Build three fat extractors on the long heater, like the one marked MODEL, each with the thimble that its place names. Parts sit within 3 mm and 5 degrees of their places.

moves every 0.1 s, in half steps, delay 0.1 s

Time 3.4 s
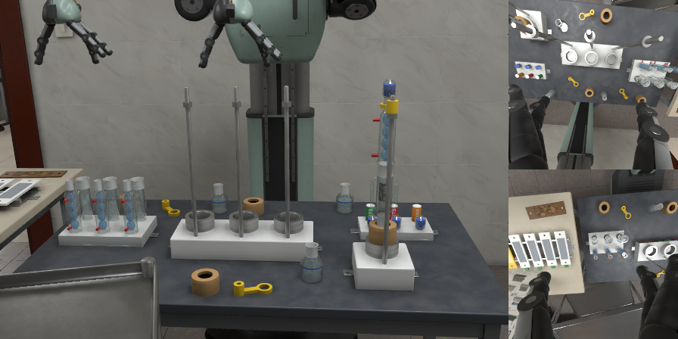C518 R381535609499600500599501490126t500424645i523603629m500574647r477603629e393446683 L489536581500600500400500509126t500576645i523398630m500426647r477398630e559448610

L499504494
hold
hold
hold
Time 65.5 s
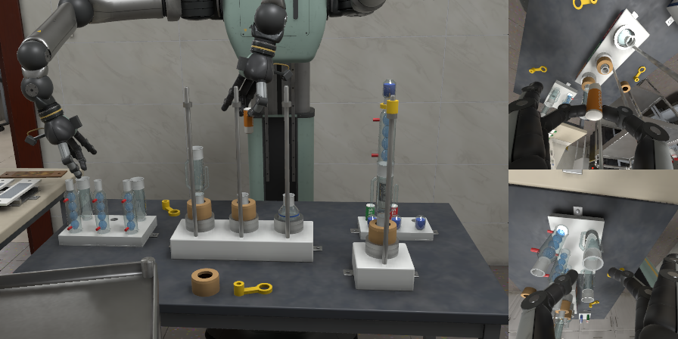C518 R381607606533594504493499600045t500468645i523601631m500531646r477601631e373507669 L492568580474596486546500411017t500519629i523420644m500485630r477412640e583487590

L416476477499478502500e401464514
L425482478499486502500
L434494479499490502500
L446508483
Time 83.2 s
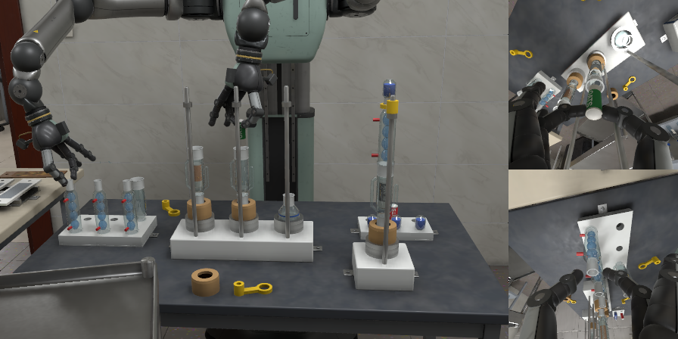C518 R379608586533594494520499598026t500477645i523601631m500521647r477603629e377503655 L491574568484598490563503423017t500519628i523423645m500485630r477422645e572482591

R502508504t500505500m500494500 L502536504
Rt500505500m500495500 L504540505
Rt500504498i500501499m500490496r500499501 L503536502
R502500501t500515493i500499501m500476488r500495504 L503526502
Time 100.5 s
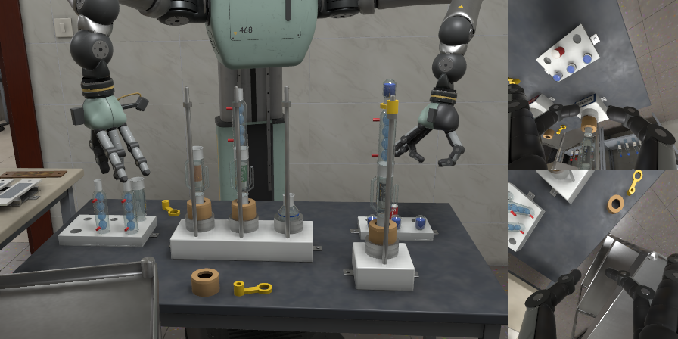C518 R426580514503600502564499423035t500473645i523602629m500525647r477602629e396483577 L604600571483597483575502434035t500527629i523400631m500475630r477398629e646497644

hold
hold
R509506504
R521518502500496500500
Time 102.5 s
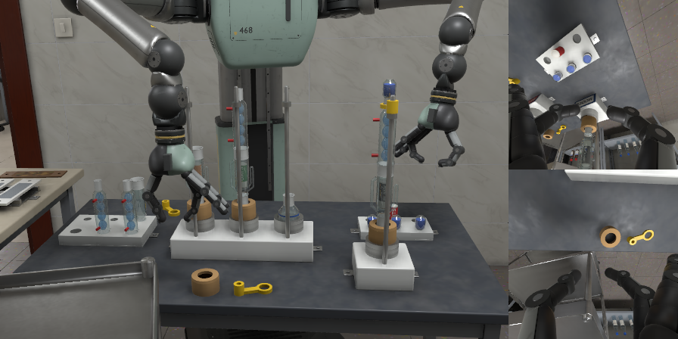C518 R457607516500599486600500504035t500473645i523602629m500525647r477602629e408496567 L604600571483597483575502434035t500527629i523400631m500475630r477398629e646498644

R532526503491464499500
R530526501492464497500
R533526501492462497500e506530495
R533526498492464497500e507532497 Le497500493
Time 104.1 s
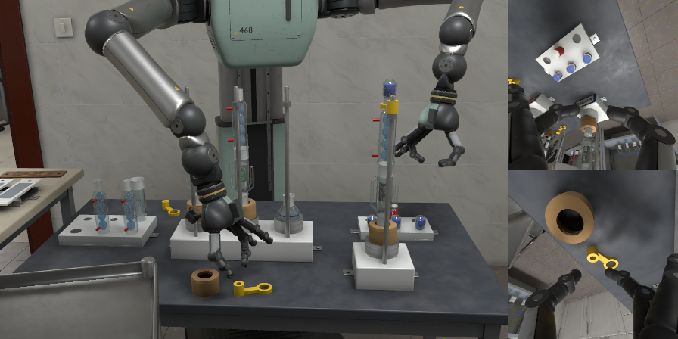C518 R487635513527594482555500584035t500473645i523602629m500525647r477602629e421518563 L604600571483597483575502434035t500527629i523400631m500475630r477398629e646497644

hold
R498502503
R497500501
hold
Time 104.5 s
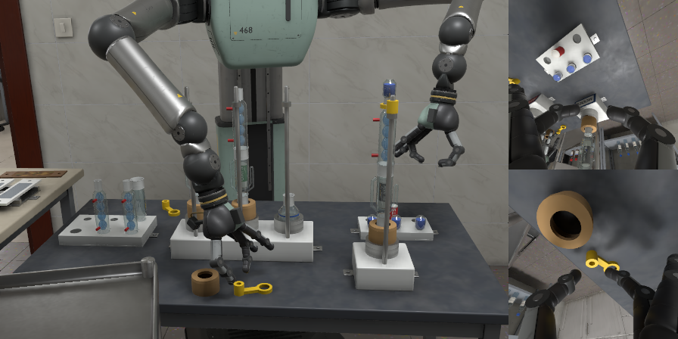C518 R487638514527594481555501584035t500473645i523602629m500525647r477602629e422520563 L604600571483597483575502434035t500527629i523400631m500475630r477398629e646497644

R499498502
hold
R499500502
R500510500
R502522501t500502500m500498500
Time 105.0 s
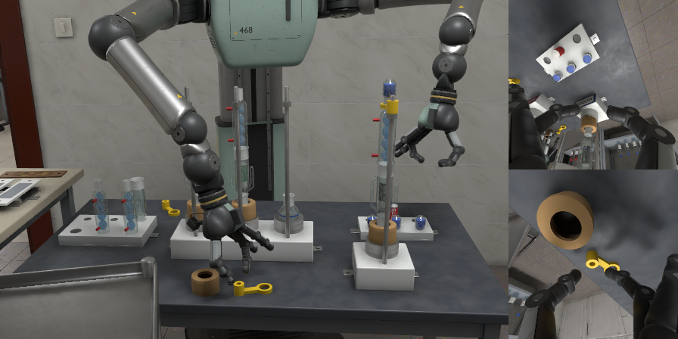C518 R487638513527594481555501584035t500473645i523602629m500525647r477602629e422520563 L604600571483597483575502434035t500527629i523400631m500475630r477398629e646497644

R502528501t500506500m500495500
R499528502
R499518502t500505500m500495500
R498510503t500506500m500495500
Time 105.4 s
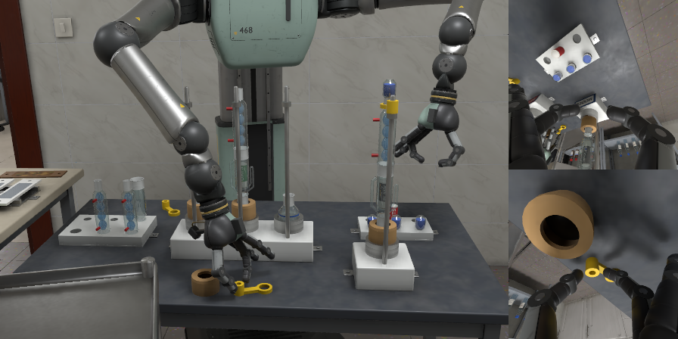C518 R487644513527594481555501584027t500477645i523602629m500522647r477602629e425524563 L604600571483597483575502434035t500527629i523400631m500475630r477398629e646497644

Rt500502500m500498500
Rt500507498i500498501m500490497r500498501
Rt500514495i500495504m500480492r500494505
R499494502t500518492i500494505m500475488r500494505
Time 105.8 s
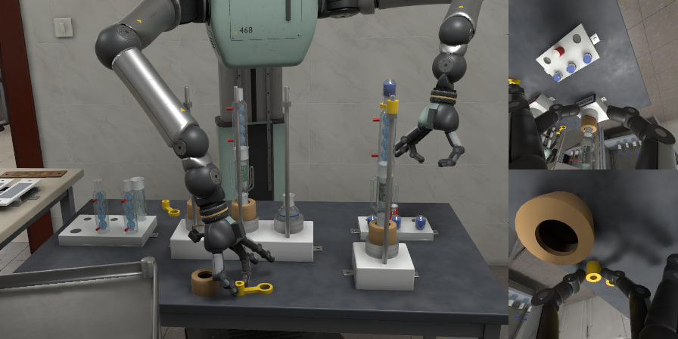C518 R487645513527594481555501584019t500481645i523602630m500517646r477602630e425525564 L604600571483597483575502434035t500527629i523400631m500475630r477398629e646497644

R499486502t500516493i500494505m500478490r500494505
R499476502t500514495i500494505m500480492r500494505
R499456502t500512495i500493505m500481492r500493505
R499434502500496500500t500512496i500493504m500482493r500493504
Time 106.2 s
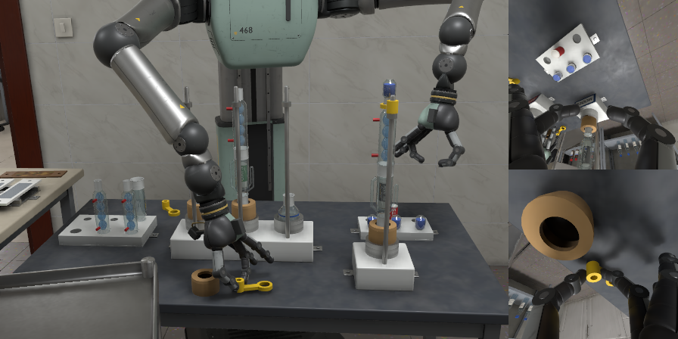C518 R487643513527594481555501584015t500483644i523595636m500516646r477595636e424523563 L604600571483597483575502434035t500527629i523400631m500475630r477398629e646497644

R498412499500492500500t500511496i500493504r500493504e482440495
R500398500500486500500i500493504m500483493r500493504
R499390502500478500500t500510497i500493504m500484494r500493504
R499386502501472498500i500493504r500493504
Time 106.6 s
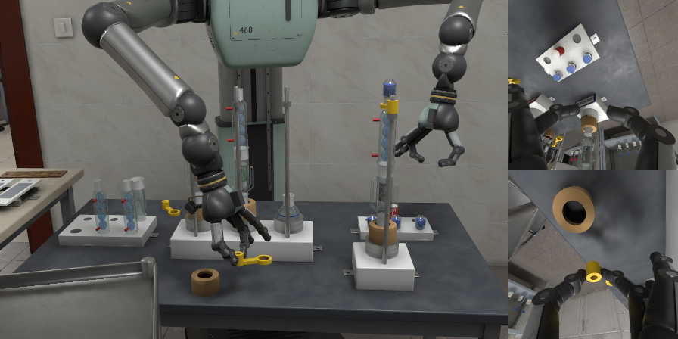C518 R487625513528594483550501587016t500483644i523586641m500516646r477586641e419511563 L604600571483597483575502434035t500527629i523400631m500475630r477398629e646497644

R497388501503468499500m500485494
R498386499502466501500t500509497i500496502m500486495r500496501e498432503
R500388500500464500500m500487495e501430506
R499388502500464500500t500508497m500488496r500499500e504432508
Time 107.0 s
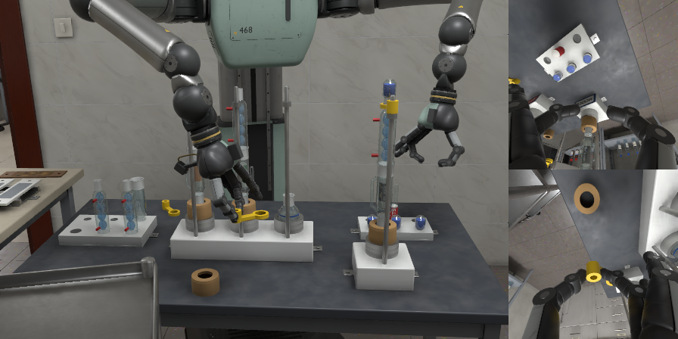C518 R487601513532594490529500596016t500483645i523580645m500516646r477579645e414496565 L604600571483597483575502434035t500527629i523400631m500475630r477398629e646497644

R498386503502464501500t500507497m500489496e509436508
R499388504502466501500e514440507
R500386507500464500500t500506498e518436510
R499388512500464500500e521436512
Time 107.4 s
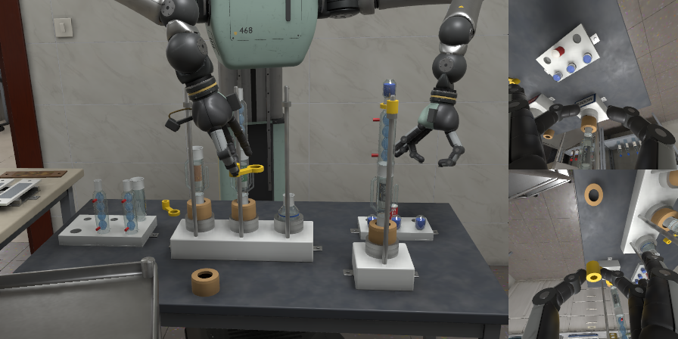C518 R487576513533594499503500600016t500482645i523578645m500516646r477578645e414482567 L604600571483597483575502434035t500527629i523400631m500475630r477398629e646497644

R499388516502466501500t500507498e524436514
R500390522503466499500e528438516
R502392533501464498500
R500398543500464500500
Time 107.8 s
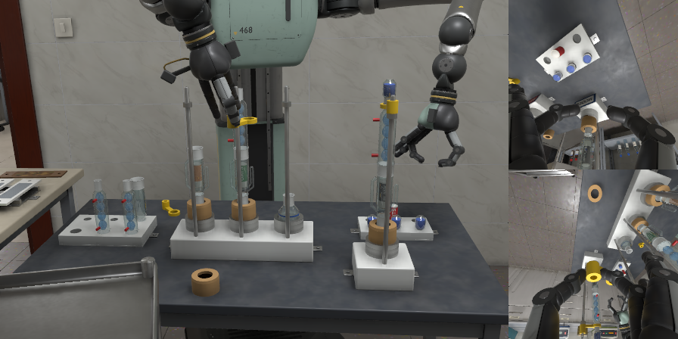C518 R488552516533594508477500597016t500482645i523578645m500516646r477578645e417468571 L604600571483597483575502434035t500527629i523400631m500475630r477398629e646497644

R500410556500466500500
R501428569502468501500
R500450582502470501500m500490497
R498470591500474500500
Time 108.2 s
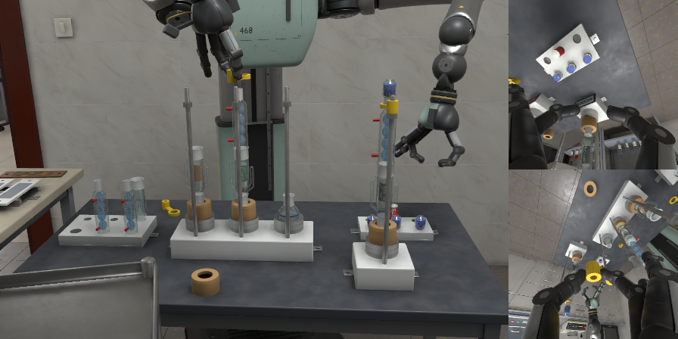C518 R488533528530594516453500588016t500482645i523578645m500516646r477578645e418456578 L604600571483597483575502434035t500527629i523400631m500475630r477398629e646498644

R500486589500482500500t500506498
R499498584502488501500m500491497e470496519
R498514567503492499500t500505498e474504509
R499526548501494498500i500501499m500492497r500501500
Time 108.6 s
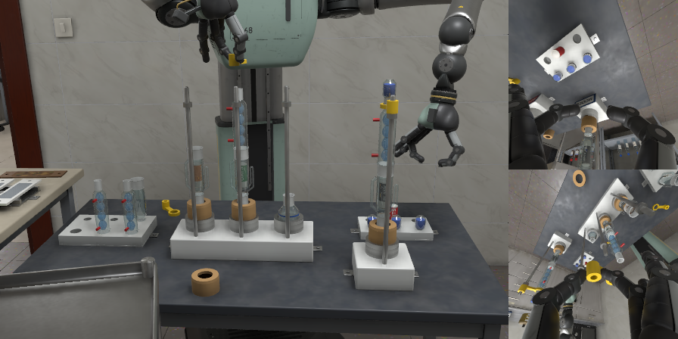C518 R488529547526594520440500580017t500482645i523578645m500517646r477578645e411453583 L604600571483597483575502434035t500527629i523400631m500475630r477398629e646498644

R500532529i500502499r500502499
R499528512r500503499
R498520503i500502499m500491497r500502499
R498514503i500500499r500501500
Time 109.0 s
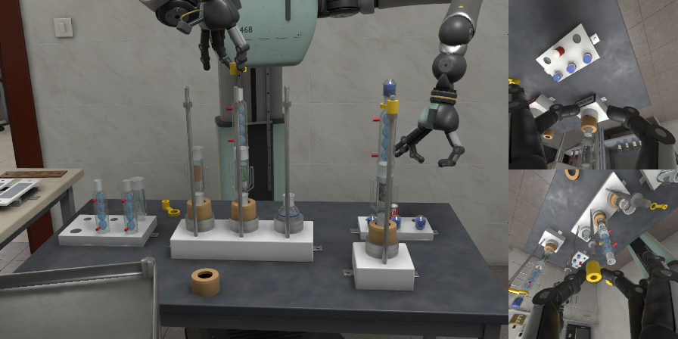C518 R489535554526594521438500579017t500482645i523580644m500517646r477580644e407456583 L604600571483597483575502434035t500527629i523400631m500475630r477398629e646497644

R498508503t500506498i500499500m500490496r500498501
Ri500498501
hold
Rr500498501
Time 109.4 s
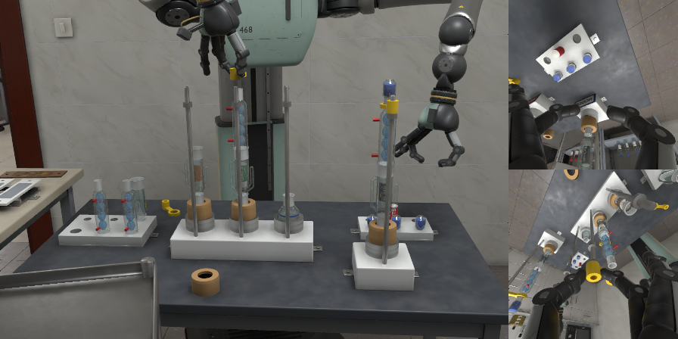C518 R489538554527594521438500579017t500482645i523579645m500516646r477579645e406457583 L604600571483597483575502434035t500527629i523400631m500475630r477398629e646497644

Rm500489496
Rt500507497
R498500503
hold
R499502502502500501500m500488496
R501508503503498502500t500508497m500487495
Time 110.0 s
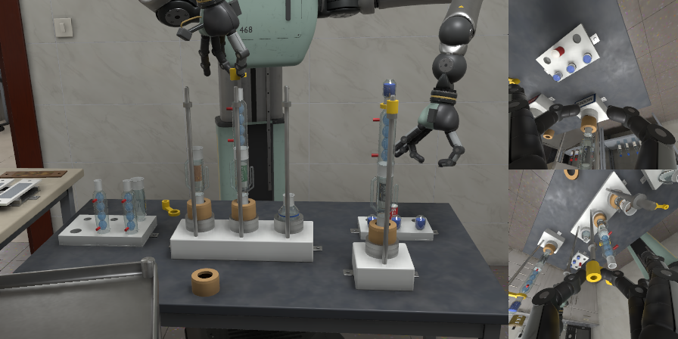C518 R489538554526594521438500579016t500482644i523578645m500516646r477578645e406458583 L604600571483597483575502434035t500527629i523400631m500475630r477398629e646497644

R501512503503496502500t500509497m500486494
R499514504503496502500
R499514504503496502500
R498516503m500485495
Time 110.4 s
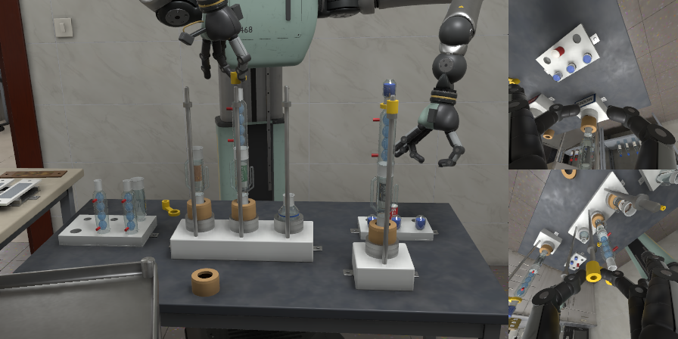C518 R489540554524594524437496577016t500482644i523578645m500516646r477578645e409458581 L604600571483597483575502434035t500527629i523400631m500475630r477398629e646497644

R498522503t500510496m500485494
R498528503
R499524502t500510497
Rt500509497
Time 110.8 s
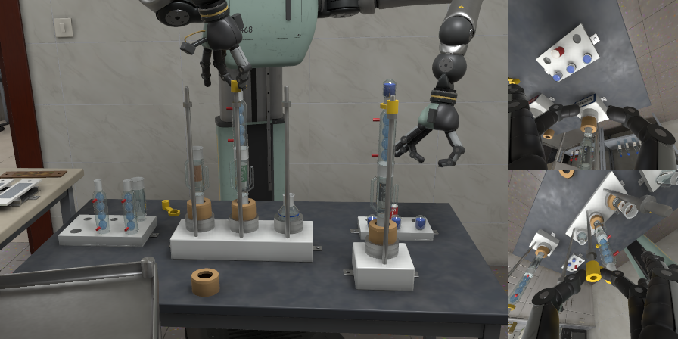C518 R489545554523594525436495576016t500482644i523578645m500516646r477578645e410460579 L604600571483597483575502434035t500527629i523400631m500475630r477398629e646497644

hold
hold
Rm500486495
R499500502500502500500m500487495
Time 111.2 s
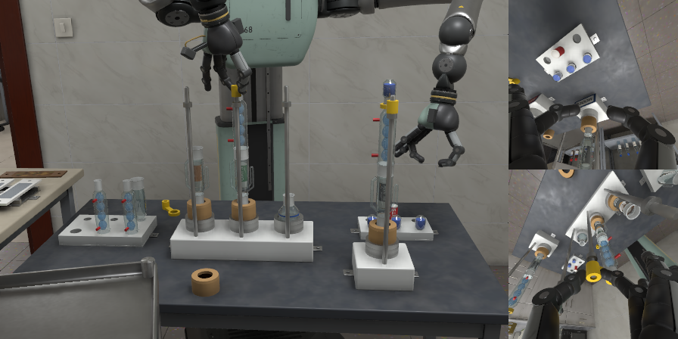C518 R489547554523594525436495577016t500482645i523578645m500516646r477578645e409461578 L604600571483597483575502434035t500527629i523400631m500475630r477398629e646497644

R499506502500508500500t500508497
R498512503500512500500t500506498m500490497
R498512503500510500500t500502499m500497499
R498510503t500499500m500501500
